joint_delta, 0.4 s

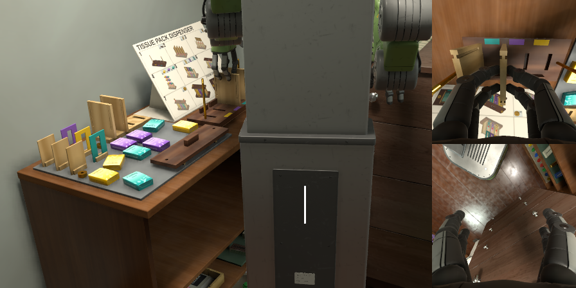R joints 0 -36 58 94 113 156 84, 368 -195 149, 0 0 -100, 87 50 0, 126, tips 18 -74 147, 18 74 147, -18 74 147, -18 -74 147. L joints 13 21 37 43 137 124 105, 598 312 130, 1 -1 -100, -94 33 -1, 7, tips 18 10 147, 18 -13 147, -18 -12 147, -18 10 147. Torso joints 765. Base. Camera -1168 -39 672, 89 20 -41, 19 -98 -7

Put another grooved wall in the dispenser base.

R500499501501500500500500 L500499499500501499500511t500508500i500494500m500493500r500507500 B500500500
